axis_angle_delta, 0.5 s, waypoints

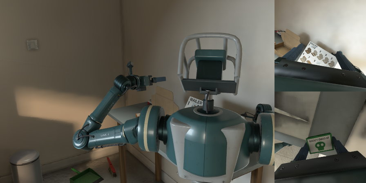R 561 -211 78, 6 23 -97, 97 -23 1, 73. L 371 276 462, 87 -48 -12, -45 -86 23, 110. Base. Camera -951 -38 811, 92 28 -29, 28 -96 -3

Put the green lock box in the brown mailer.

right position: -9.8 -3.5 9.1; rotation: 0.07 0.20 -0.98 20.8; gripper: 6.5
left position: 0.0 0.0 0.0
base: 0.0 0.0 0.0
